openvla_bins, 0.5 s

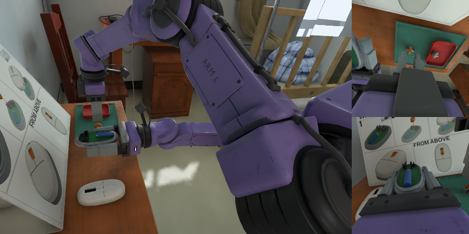R -222 67 587, -94 9 -34, -33 -55 77, 61. L -246 -8 699, -12 83 55, -33 -55 77, 22. Base. Camera 1235, 12 -83 -54

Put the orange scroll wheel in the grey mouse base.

128 128 128 128 128 128 138 127 138 133 127 128 128 60 128 128 128
